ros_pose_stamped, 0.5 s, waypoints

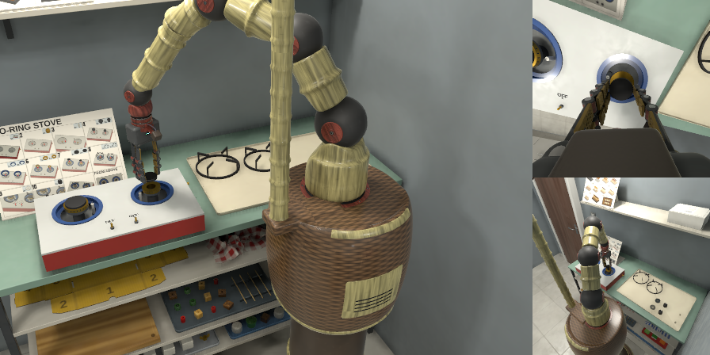R 514 401 163, 0 0 -100, 35 -94 0, 48. Base. Camera -943 639 1079, 76 -34 -55, -40 -92 1
pose: {position: {x: 0.5144, y: 0.4012, z: 0.1633}, orientation: {x: -0.984, y: -0.177, z: 0.000, w: 0.000}}
gripper: {position: 0.0476}
base: {forward: 0.0000, left: 0.0000, turn_left: 0.000}

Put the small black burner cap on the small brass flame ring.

pose: {position: {x: 0.5152, y: 0.3982, z: 0.1450}, orientation: {x: -0.983, y: -0.182, z: 0.003, w: -0.003}}
gripper: {position: 0.0382}
base: {forward: 0.0001, left: 0.0001, turn_left: 0.000}
